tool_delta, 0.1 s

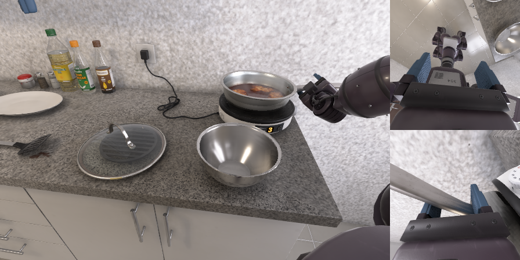R 417 300 700, 11 1 99, -59 81 6, 61. L -197 9 189, 0 100 0, 80 0 60, 94. Camera 1342, 0 58 82, 100 0 0

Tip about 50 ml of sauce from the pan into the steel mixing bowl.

R497498500500500504491 L500499500500500500500
